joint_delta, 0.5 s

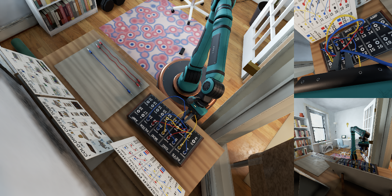R joints -25 -15 119 -28 48 -121, 586 156 204, 60 -11 -79, -31 -95 -10, 12. Base. Camera 1005 149 1113, -39 -23 -89, -60 79 6

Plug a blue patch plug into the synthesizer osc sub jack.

R503529545497474472488 B500500500
